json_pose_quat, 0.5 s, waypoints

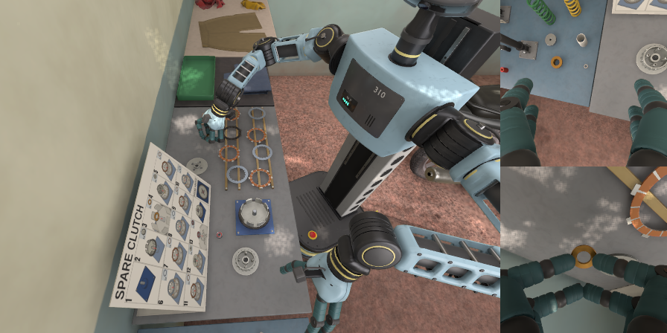R 531 -280 763, 47 -5 -88, -20 97 -16, 15, tips 19 -15 109, 19 16 109, -19 6 108, -19 -7 108. L 511 350 891, 45 11 -89, -21 -95 -23, 112, tips 19 66 131, 19 -66 131, -19 -66 131, -19 66 131. Base. Camera 653 348 1450, -27 -52 -81, -91 42 4
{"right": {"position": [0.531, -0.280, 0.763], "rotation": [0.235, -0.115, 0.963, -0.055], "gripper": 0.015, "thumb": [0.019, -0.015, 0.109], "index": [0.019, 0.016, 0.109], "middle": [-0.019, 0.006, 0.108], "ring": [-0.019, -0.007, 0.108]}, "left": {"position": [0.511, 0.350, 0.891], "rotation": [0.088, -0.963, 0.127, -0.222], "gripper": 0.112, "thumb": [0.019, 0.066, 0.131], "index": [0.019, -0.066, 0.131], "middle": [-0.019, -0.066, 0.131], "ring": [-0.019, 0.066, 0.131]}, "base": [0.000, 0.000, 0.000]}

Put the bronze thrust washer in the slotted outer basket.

{"right": {"position": [0.512, -0.081, 0.784], "rotation": [0.233, -0.263, 0.936, 0.012], "gripper": 0.000, "thumb": [0.019, -0.013, 0.107], "index": [0.019, 0.012, 0.107], "middle": [-0.019, 0.003, 0.106], "ring": [-0.019, -0.004, 0.106]}, "left": {"position": [0.511, 0.351, 0.891]}}
